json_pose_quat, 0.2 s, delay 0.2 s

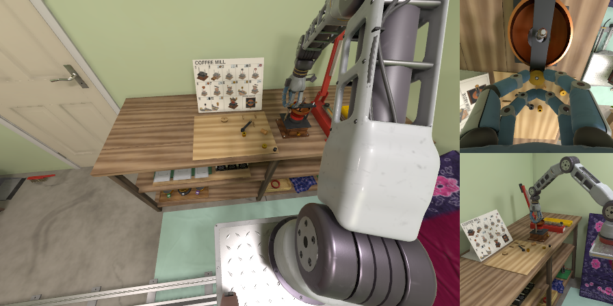R 821 -182 184, -1 0 -100, -99 -13 1, 18, tips 19 -16 145, 18 18 146, -18 4 145, -18 -4 145. Base. Head -6 54. Camera 195 182 672, 58 -6 -81, -10 -99 0
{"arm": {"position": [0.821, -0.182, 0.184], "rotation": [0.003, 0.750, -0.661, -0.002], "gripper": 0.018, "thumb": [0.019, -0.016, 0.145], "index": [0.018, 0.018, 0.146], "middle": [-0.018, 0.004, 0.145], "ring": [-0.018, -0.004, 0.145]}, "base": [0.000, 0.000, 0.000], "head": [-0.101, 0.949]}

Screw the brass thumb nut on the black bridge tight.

{"arm": {"position": [0.821, -0.183, 0.183], "rotation": [0.004, 0.749, -0.662, -0.003], "gripper": 0.003, "thumb": [0.019, 0.022, 0.120], "index": [0.017, -0.036, 0.102], "middle": [-0.018, -0.041, 0.098], "ring": [-0.018, 0.041, 0.098]}, "base": [0.000, 0.000, 0.001], "head": [-0.102, 0.948]}
